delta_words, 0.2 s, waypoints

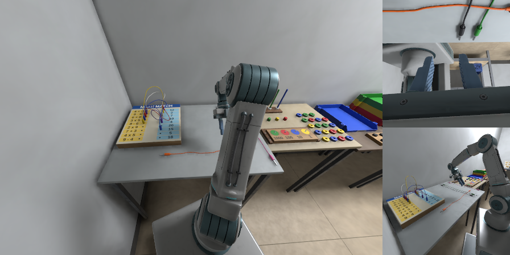R 180 460 458, 8 75 -66, 99 3 16, 36. Base. Head -23 43. Camera 587, 0 68 73, 100 0 0

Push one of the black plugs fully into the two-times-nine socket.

R right 30 down 35 near 43 tipnear 5 cw 6 tipright 2
